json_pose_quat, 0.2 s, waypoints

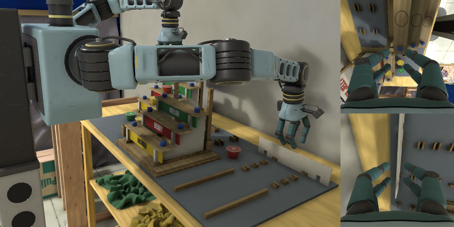R 653 -337 107, 19 -3 -98, -98 -5 -19, 27, tips 19 -22 132, 19 21 131, -19 21 131, -19 -21 131. L 441 59 296, 1 -1 -100, -100 0 -1, 29, tips 18 23 131, 19 -23 131, -19 -22 131, -19 22 131. Base. Camera -164 -862 477, 53 79 -31, 84 -55 3
{"right": {"position": [0.653, -0.337, 0.107], "rotation": [0.056, -0.720, 0.687, -0.079], "gripper": 0.027, "thumb": [0.019, -0.022, 0.132], "index": [0.019, 0.021, 0.131], "middle": [-0.019, 0.021, 0.131], "ring": [-0.019, -0.021, 0.131]}, "left": {"position": [0.441, 0.059, 0.296], "rotation": [0.002, -0.708, 0.706, -0.008], "gripper": 0.029, "thumb": [0.018, 0.023, 0.131], "index": [0.019, -0.023, 0.131], "middle": [-0.019, -0.022, 0.131], "ring": [-0.019, 0.022, 0.131]}, "base": [0.000, 0.000, 0.000]}

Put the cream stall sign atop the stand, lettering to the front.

{"right": {"position": [0.660, -0.337, 0.092], "rotation": [0.062, -0.698, 0.709, -0.084], "index": [0.019, 0.022, 0.131], "middle": [-0.019, 0.022, 0.131], "ring": [-0.019, -0.022, 0.131]}, "left": {"position": [0.422, 0.129, 0.298], "rotation": [0.001, -0.708, 0.706, -0.002], "thumb": [0.018, 0.022, 0.131], "index": [0.019, -0.024, 0.131]}}
